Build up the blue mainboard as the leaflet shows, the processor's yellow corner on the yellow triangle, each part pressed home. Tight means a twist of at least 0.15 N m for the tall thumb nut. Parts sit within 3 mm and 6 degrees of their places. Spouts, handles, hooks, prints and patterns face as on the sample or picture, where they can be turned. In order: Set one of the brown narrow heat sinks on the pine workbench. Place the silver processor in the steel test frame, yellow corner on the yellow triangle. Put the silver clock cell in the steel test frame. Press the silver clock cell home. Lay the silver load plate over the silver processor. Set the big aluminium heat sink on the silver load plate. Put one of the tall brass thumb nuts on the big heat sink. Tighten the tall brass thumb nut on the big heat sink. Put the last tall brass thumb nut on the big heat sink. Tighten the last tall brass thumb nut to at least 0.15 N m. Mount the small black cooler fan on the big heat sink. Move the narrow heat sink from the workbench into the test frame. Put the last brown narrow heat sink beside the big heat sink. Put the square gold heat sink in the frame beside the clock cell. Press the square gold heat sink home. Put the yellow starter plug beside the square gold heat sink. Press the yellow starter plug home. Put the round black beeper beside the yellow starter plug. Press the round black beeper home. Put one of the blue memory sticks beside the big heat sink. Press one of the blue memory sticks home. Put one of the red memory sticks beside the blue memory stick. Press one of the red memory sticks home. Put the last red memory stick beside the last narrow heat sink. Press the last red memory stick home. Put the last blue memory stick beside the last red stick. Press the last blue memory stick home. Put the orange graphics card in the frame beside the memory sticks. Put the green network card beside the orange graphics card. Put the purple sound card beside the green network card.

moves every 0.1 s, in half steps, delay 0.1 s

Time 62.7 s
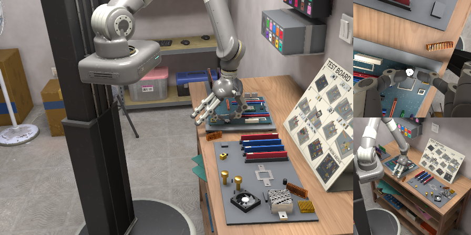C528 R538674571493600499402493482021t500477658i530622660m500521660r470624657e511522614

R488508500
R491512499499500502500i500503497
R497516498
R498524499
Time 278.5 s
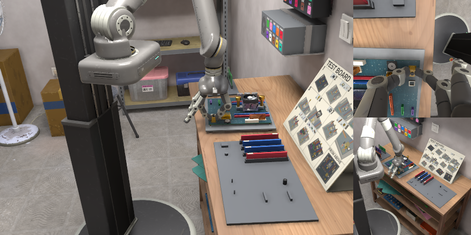C528 R527672574499600501400499509007t500484674i530605672m500515677r470595676e504517618

hold
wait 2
Rt500513494i500502499m500478490
Rt500503499i500501500m500494498
Rt500499500m500501500
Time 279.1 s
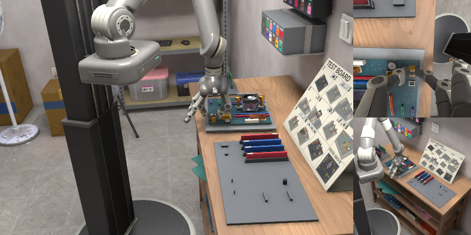C528 R527672574499600501400499509008t500484675i530605672m500515677r470595676e504517618

Rt500498500m500502500
Rt500497500m500503500
Rt500496500m500503500
Rt500496500i500502499m500503500r500502499
Ri500508495r500511494
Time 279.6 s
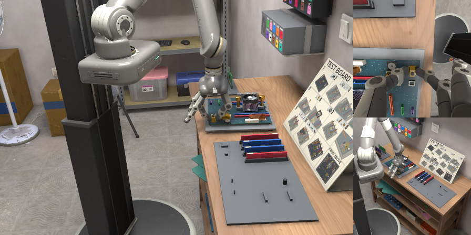C528 R527672574499600501400498509016t500480675i530604673m500519677r470595676e504517618

Rt500497500i500512492m500502500r500517491
Rt500498501i500509494m500502501r500517490
R500496500t500498501i500512490r500515490
R500486500i500510492r500513490
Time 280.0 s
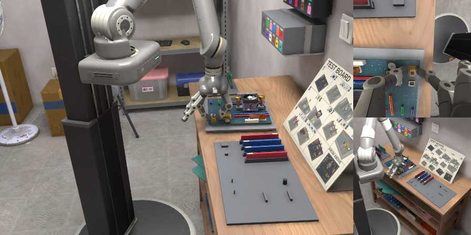C528 R527672574499600501400498509022t500477675i530615665m500521678r470611667e504517618

R498478499i500509492r500510492
R493476500499500502500t500499500i500508493r500507495
R489480503500500504500i500505496r500504497
R481490505500500507500i500505496
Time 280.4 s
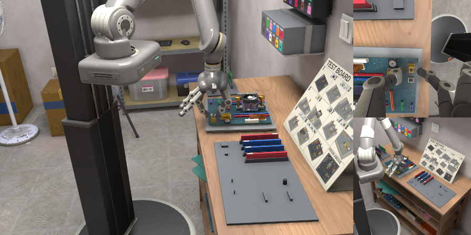C528 R526667575497600501400497509024t500476676i530622659m500522678r470625657e500513617

R475500506499500509500i500502498
R478504505500500507500i500501499r500502498
R485508502500500504500
R493514500i500503497
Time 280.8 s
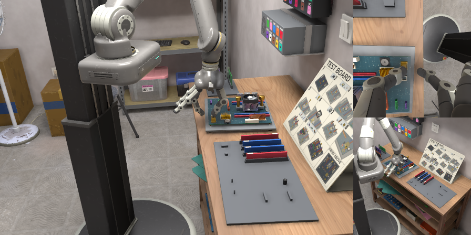C528 R521667576492600501401492509024t500475676i530623659m500522678r470622660e499513618

R497520501501500503500
R496528500t500499501
R493536500
R490542501500500504500t500496503
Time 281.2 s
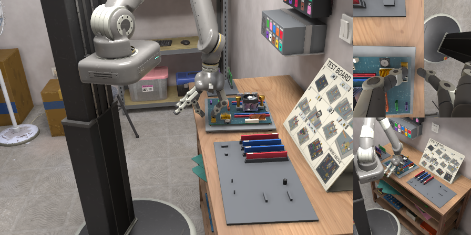C528 R522668576494600501401494509020t500479673i530623659m500522678r470622659e500514618

R488544500t500494505
R486544501t500492507
R483538501t500490508
R483522501t500488509
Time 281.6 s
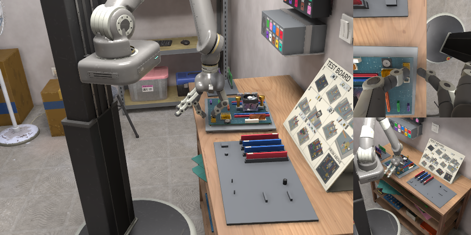C528 R523669575497600501401497510017t500482671i530623659m500522678r470623659e501515618

R483508501t500487509
R488498500t500488507
R496490500t500490505
R500482500
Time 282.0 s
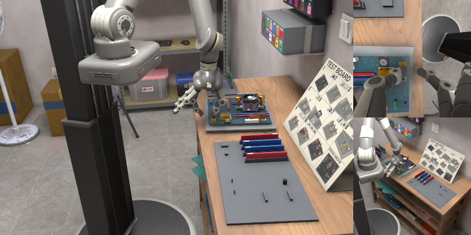C528 R521667576493600500401493509026t500473678i530623659m500522678r470623659e498513618

R501476498t500500499
R500480500t500505497
R500486500t500507496
hold
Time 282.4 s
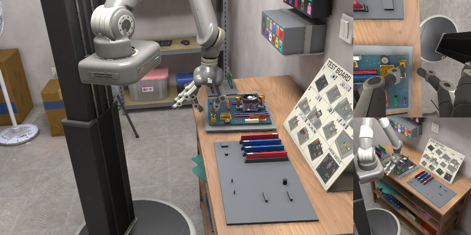C528 R521662576492600501401492509028t500471678i530623659m500522678r470623659e495510618

hold
hold
R510500480t500501500
R520500458
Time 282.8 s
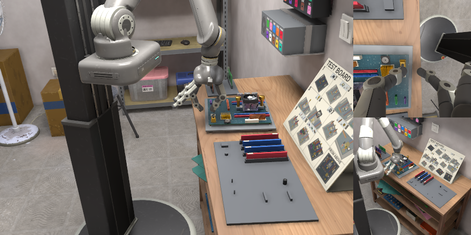C528 R521662575491600501401491509024t500475676i530623659m500522678r470623659e495510618

R533500433501498498500t500501500
R541500415499498497500
R547500407499498497500
R546500404499498497500
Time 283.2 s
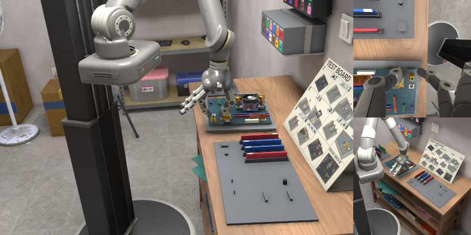C528 R529662559493600500401493508023t500476676i530623659m500522678r470623659e504512610

R546500404499498497500
R546500404499498497500
R548498405499498497500
R548498405499498497500
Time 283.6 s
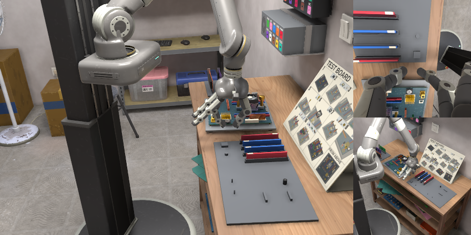C528 R539662538494600500400494506023t500476676i530623659m500522678r470623659e515516597

R548498405499498495500
R546500404
R546500404499498497500
R548500405499498497500
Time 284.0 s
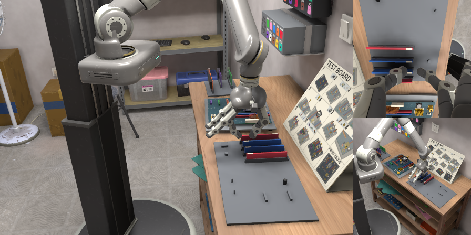C528 R550661516496600500400496505023t500476676i530623659m500522678r470623659e524522583

R548498405500498496500
R546498404
R545500406498498496500
R546502408498498496500
